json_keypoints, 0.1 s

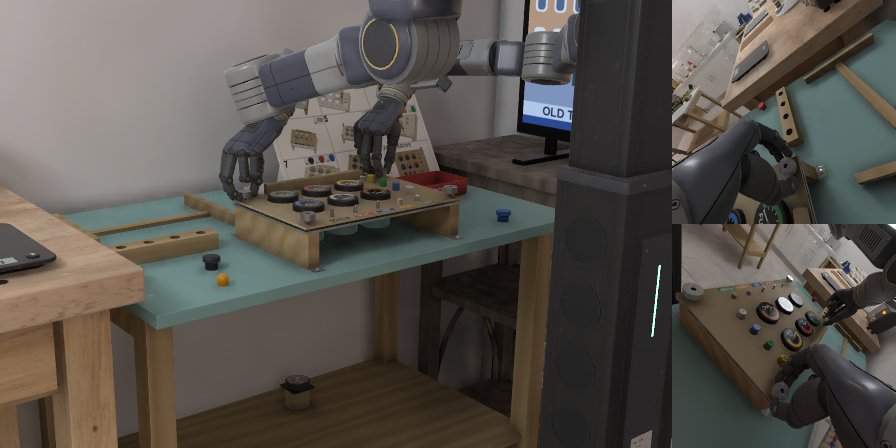R 578 -158 90, 0 1 -100, -27 96 1, 23, tips 15 28 125, 24 65 126, 7 67 126, -10 40 66, -21 39 59. L 577 161 89, -1 0 -100, 18 -98 0, 25, tips 15 -27 124, 24 -67 125, 7 -68 125, -10 -40 66, -21 -39 59. Base. Camera -844 1020 500, 77 -58 -27, -60 -80 1
{"right": {"points": [578.2, -159.0, 209.7, 584.3, -178.9, 89.6, 572.5, -137.3, 89.9], "thumb": [15.2, 27.6, 124.8], "index": [24.0, 65.1, 125.9], "middle": [6.6, 66.5, 125.6], "ring": [-9.8, 40.4, 65.7], "little": [-21.3, 38.6, 59.3]}, "left": {"points": [577.9, 161.5, 208.6, 581.0, 139.1, 88.6, 572.8, 183.7, 88.7], "thumb": [14.7, -26.7, 124.4], "index": [23.6, -66.6, 125.3], "middle": [6.6, -67.6, 124.8], "ring": [-9.6, -40.4, 66.2], "little": [-20.9, -39.4, 59.5]}, "base": [0.0, 0.0, 0.000]}

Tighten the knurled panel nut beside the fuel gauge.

{"right": {"points": [578.7, -158.6, 210.8, 583.4, -170.2, 90.8, 573.9, -146.6, 90.8], "thumb": [15.2, 32.6, 124.8], "index": [24.0, 58.1, 125.9], "middle": [6.6, 60.5, 125.6], "ring": [-9.8, 40.4, 65.8], "little": [-20.7, 38.8, 58.4]}, "left": {"points": [577.6, 162.1, 209.9, 582.7, 144.5, 89.8, 571.8, 180.6, 90.0], "thumb": [14.7, -31.7, 124.4], "index": [23.6, -61.6, 125.3], "middle": [6.6, -63.6, 124.8], "little": [-20.7, -39.5, 59.6]}}
